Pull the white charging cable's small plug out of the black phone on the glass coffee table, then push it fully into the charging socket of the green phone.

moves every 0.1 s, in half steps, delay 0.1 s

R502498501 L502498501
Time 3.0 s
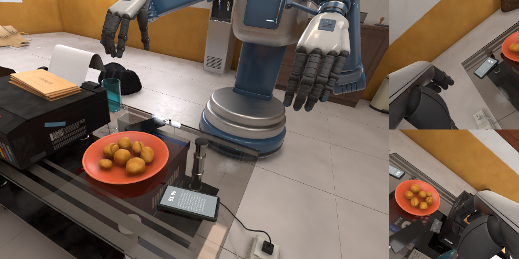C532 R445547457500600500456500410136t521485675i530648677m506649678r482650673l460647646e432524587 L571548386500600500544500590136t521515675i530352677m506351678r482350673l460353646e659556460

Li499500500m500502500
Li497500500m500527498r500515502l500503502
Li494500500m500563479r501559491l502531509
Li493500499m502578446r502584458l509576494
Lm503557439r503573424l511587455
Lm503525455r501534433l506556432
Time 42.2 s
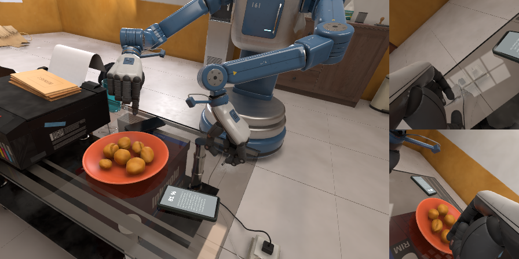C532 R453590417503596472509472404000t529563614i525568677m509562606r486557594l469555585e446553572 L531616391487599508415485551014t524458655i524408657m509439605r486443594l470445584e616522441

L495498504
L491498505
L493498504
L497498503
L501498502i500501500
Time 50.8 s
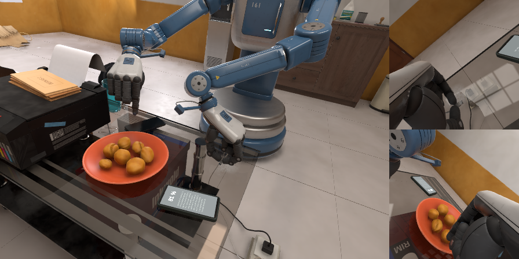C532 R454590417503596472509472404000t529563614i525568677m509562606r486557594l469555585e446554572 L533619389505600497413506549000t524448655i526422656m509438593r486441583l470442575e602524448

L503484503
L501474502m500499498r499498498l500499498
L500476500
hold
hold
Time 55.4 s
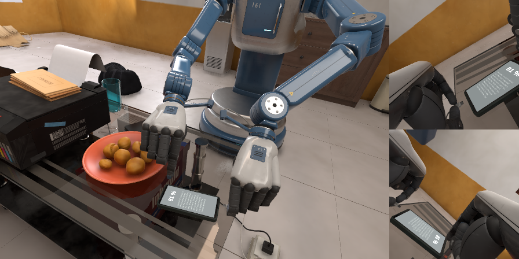C532 R492601354496587452493451413000t529563614i525568677m509562606r486557594l469555585e494559521 L532613337488598483527520594000t523448655i526423657m509436589r485439580l469440572e633513434

hold
hold
hold
hold
R504512491 L499504502500498500500
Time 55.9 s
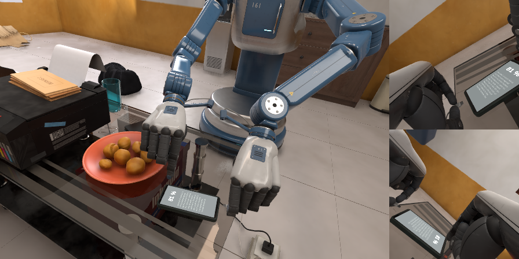C532 R492601354496587452493451413000t529563614i525568677m509562606r486557594l469555585e494559521 L532613337488598483527520594000t523448655i526423657m509436589r485439580l469440572e633513434

R505526480 L498510501500496500500
R506534479 L496514501
R504528486 L498510501498496501500
R503522495 L499506502
R502520499 L499506504
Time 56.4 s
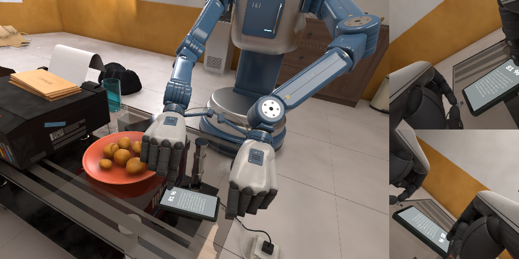C532 R492608350496588452493452413000t529563614i525568677m509562606r486557594l469555585e498555516 L531616337488598482524520595000t523448655i526423657m509436589r485439580l469440572e631516435

R501516502 L499502502500500500500
R501514504
R501512504 L501496502
R501514504
R501514504i499500500
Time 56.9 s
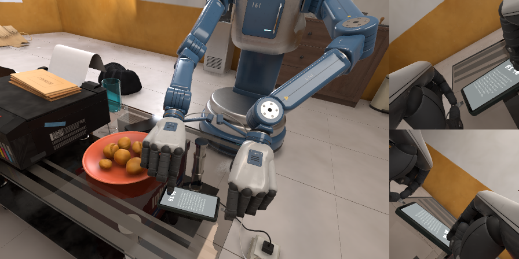C532 R493611349496587451493451413000t529563614i525568677m509562606r486557594l469555585e500554514 L531617337488598482524520595000t523448655i526423657m509436589r485439580l469440572e630517436

Ri499501500
hold
R500514506
Ri499503501
R500516506
R500520506 L496498501
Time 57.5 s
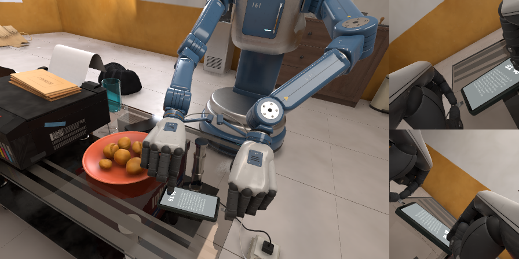C532 R493611349496587451493451413000t529562614i525567676m509562606r486557594l469555585e500554514 L531617337488598482524520595000t523448655i526423657m509436589r485439580l469440572e630517436

R500522506 L494498500
L492500502
L492498502
L494498502
L494498502
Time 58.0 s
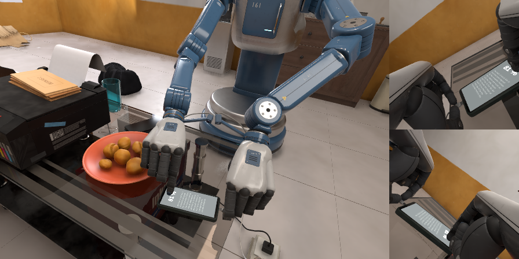C532 R493611349496587450493450414000t529563614i524568677m509562606r486557594l469555585e500554514 L530617337488598482524520595000t523448655i526423657m509436589r485439580l469440572e628517436

Ri499503501
hold
hold
hold
hold
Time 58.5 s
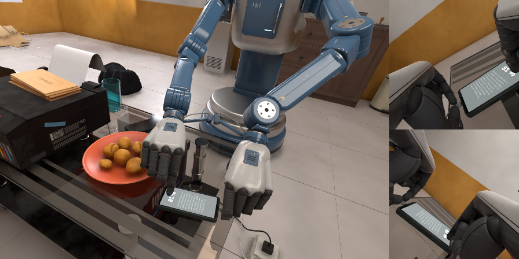C532 R493612349496587450493450414000t529563614i524570677m509562606r486557594l469555585e500554514 L529617337488598482524520595000t523448655i526423657m509436589r485439580l469440572e628518437

Ri500499500
hold
Ri500498499
L500498500
L499498498
Ri500497499 L496498499
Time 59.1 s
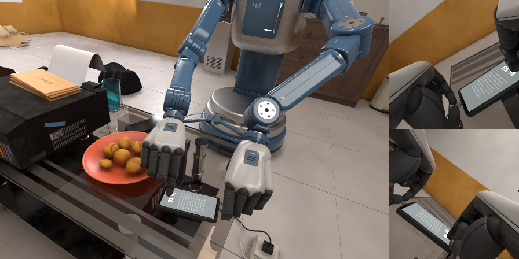C532 R493612349496587450493450414000t529563614i524571678m509562606r486557594l469555585e500554514 L529617337488598482524520595000t523448655i526423657m509436589r485439580l469440572e628518437

Ri500496499 L490498503
L489498505
Ri501495499 L491498505
R502520506i501495498
Ri501494498
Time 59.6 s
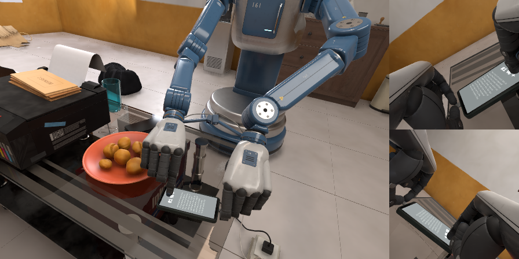C532 R493612349496587450493450414000t529563614i524570678m509562606r486557594l469555585e500554514 L528617337489598482523520595000t523448655i526423657m509436589r485439580l469440572e626518437

L495496504
Ri500497499
Ri501494498
L493496504
Ri501493498
R502514506 L497496503
R503506503i501493498 L501496504
